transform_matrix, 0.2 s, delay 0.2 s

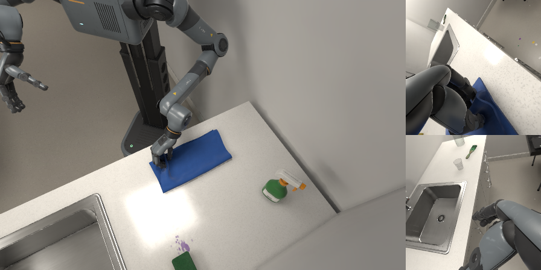R 476 -66 1264, 33 69 -65, 61 -68 -41, 96, tips 17 -13 122, 29 106 124, 6 107 125, -18 107 121. L 429 321 934, 26 23 -94, -71 71 -2, 16, tips 17 -28 124, 25 -62 125, 6 -60 125, -14 -60 121. Camera 781 560 1890, -47 -11 -88, -28 96 3
right matrix: 0.721 0.610 0.329 0.476 0.260 -0.679 0.687 -0.066 0.642 -0.410 -0.648 1.264; gripper: 0.096; thumb: 0.017 -0.013 0.122; index: 0.029 0.106 0.124; middle: 0.006 0.107 0.125; ring: -0.018 0.107 0.121
left matrix: -0.659 -0.707 0.256 0.429 -0.670 0.706 0.228 0.321 -0.342 -0.022 -0.939 0.934; gripper: 0.016; thumb: 0.017 -0.028 0.124; index: 0.025 -0.062 0.125; middle: 0.006 -0.060 0.125; ring: -0.014 -0.060 0.121

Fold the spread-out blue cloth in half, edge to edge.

left matrix: -0.659 -0.707 0.256 0.426 -0.670 0.707 0.227 0.325 -0.342 -0.022 -0.939 0.934; gripper: 0.002; thumb: 0.017 -0.036 0.124; index: 0.024 -0.054 0.125; middle: 0.006 -0.052 0.125; ring: -0.012 -0.051 0.121
